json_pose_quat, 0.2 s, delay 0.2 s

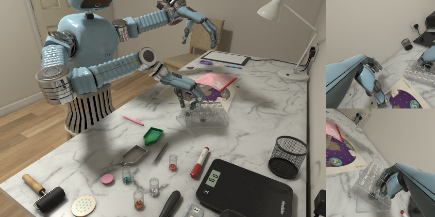R 636 -32 81, 3 -2 -100, 87 50 1, 21, tips 16 70 128, 25 108 128, 6 108 128, -11 103 123, -28 105 106. L 580 160 275, 0 0 -100, -100 0 0, 108, tips 16 -23 126, 25 -155 127, 6 -155 127, -11 -156 122, -28 -156 103. Camera 918 -703 483, -44 74 -51, 86 51 1
{"right": {"position": [0.636, -0.032, 0.081], "rotation": [0.015, 0.502, 0.865, 0.000], "gripper": 0.021, "thumb": [0.016, 0.070, 0.128], "index": [0.025, 0.108, 0.128], "middle": [0.006, 0.108, 0.128], "ring": [-0.011, 0.103, 0.123], "little": [-0.028, 0.105, 0.106]}, "left": {"position": [0.580, 0.160, 0.275], "rotation": [0.000, 0.707, -0.707, 0.000], "gripper": 0.108, "thumb": [0.016, -0.023, 0.126], "index": [0.025, -0.155, 0.127], "middle": [0.006, -0.155, 0.127], "ring": [-0.011, -0.156, 0.122], "little": [-0.028, -0.156, 0.103]}}

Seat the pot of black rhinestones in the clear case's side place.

{"right": {"gripper": 0.030, "thumb": [0.015, 0.065, 0.127], "index": [0.025, 0.112, 0.128], "middle": [0.006, 0.112, 0.128], "ring": [-0.011, 0.107, 0.123], "little": [-0.028, 0.109, 0.106]}}
